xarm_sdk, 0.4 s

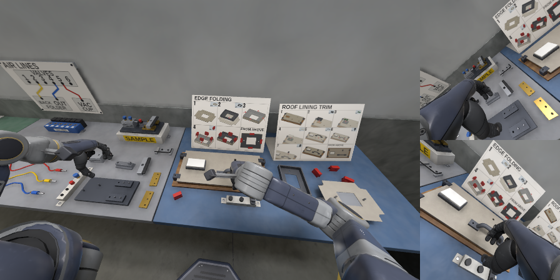R 408 -48 108, 1 0 -100, 100 2 1, 29, tips 15 25 124, 24 69 126, 6 69 126, -10 40 65, -21 39 59. L 362 429 200, 0 0 -100, -100 0 0, 61, tips 15 -9 124, 24 -84 125, 7 -84 125, -10 -41 66, -21 -39 59. Base. Head 7 43. Camera 114 12 597, 72 9 -68, 12 -99 0
right.set_servo_cartesian([408.3, -47.9, 107.8, 179.7, -0.1, 91.1])
right.set_gripper_position(255)
right.move_thumb(14.8, 25.0, 124.3)
right.move_index(23.6, 68.6, 125.6)
right.move_middle(6.5, 69.0, 125.5)
right.move_ring(-9.7, 39.8, 65.2)
right.move_little(-21.3, 39.1, 59.2)
left.set_servo_cartesian([361.7, 428.8, 199.8, -180.0, 0.2, -90.0])
left.set_gripper_position(537)
left.move_thumb(14.6, -8.6, 124.0)
left.move_index(23.8, -84.4, 125.2)
left.move_middle(6.6, -83.9, 124.9)
left.move_ring(-9.8, -40.7, 65.8)
left.move_little(-21.2, -38.8, 59.4)
base.move(0.0, 0.0, 0.0)
head.move(6.9, 43.1)

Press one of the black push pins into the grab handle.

right.set_servo_cartesian([382.7, -42.2, 72.1, 180.0, 0.1, 91.1])
right.set_gripper_position(254)
right.move_thumb(14.9, 24.8, 124.3)
right.move_index(23.6, 68.0, 125.6)
right.move_middle(6.4, 69.1, 125.5)
right.move_ring(-9.8, 40.1, 65.6)
right.move_little(-21.3, 39.0, 59.8)
left.set_servo_cartesian([362.3, 428.8, 199.6, -180.0, 0.3, -90.0])
left.set_gripper_position(534)
left.move_thumb(14.6, -8.9, 123.7)
left.move_index(23.8, -84.4, 125.3)
left.move_middle(6.6, -83.8, 125.0)
left.move_ring(-9.9, -40.4, 65.0)
left.move_little(-20.6, -39.0, 58.7)
base.move(0.1, -0.1, 0.0)
head.move(6.8, 43.1)
